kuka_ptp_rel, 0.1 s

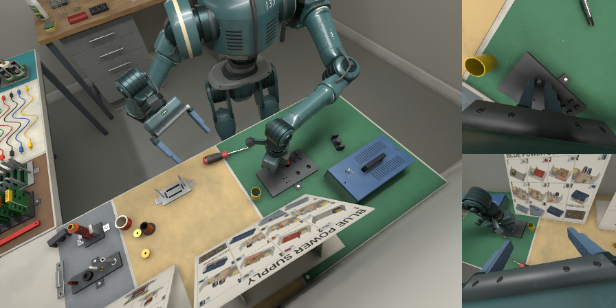R joints 16 45 19 129 -106 93 -5, 432 -294 258, 63 43 -64, 57 -82 1, 110. L joints 71 1 -82 69 -111 90 -71, 479 -57 39, 1 -1 -100, -67 75 -1, 20. Torso joints 442. Base. Camera 800 -251 747, -52 8 -85, 31 95 -9

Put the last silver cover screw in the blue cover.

L: PTP_REL {A1 -0.09, A2 -0.03, A3 -0.09, A4 -0.28, A5 -0.05, A6 -0.22, A7 -0.20}
